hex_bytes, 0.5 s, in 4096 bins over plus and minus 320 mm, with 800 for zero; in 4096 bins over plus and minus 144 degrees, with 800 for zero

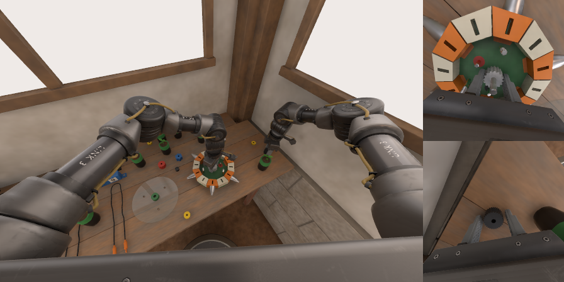R 332 675 489, -1 100 0, -23 0 -97, 50. L 10 649 369, 0 100 0, -55 0 -84, 38. Base. Head -3 50. Camera 1524, 0 77 64, 100 0 0

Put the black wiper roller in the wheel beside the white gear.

8038007FC800800800BD87FF7FE7FC8048068008B0800800800800800
